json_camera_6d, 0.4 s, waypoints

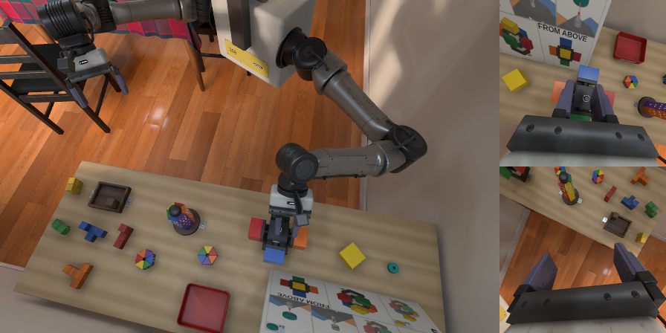R -375 -184 681, 21 81 55, -92 36 -17, 94. L 90 150 647, -7 91 40, -99 -12 10, 30. Base. Camera 864, -5 -43 -90
{"right": {"position": [-0.375, -0.184, 0.681], "rotation": [0.335, 0.464, -0.820, -0.917, 0.359, -0.172], "gripper": 0.094}, "left": {"position": [0.090, 0.150, 0.647], "rotation": [-0.141, 0.393, -0.909, -0.988, -0.117, 0.102], "gripper": 0.030}, "base": [0.000, 0.000, 0.000]}

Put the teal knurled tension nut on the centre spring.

{"right": {"position": [-0.375, -0.184, 0.681], "rotation": [0.335, 0.464, -0.820, -0.917, 0.359, -0.171], "gripper": 0.094}, "left": {"position": [0.220, 0.169, 0.616], "rotation": [0.202, 0.608, -0.768, -0.969, 0.237, -0.067], "gripper": 0.046}, "base": [0.000, 0.000, 0.000]}
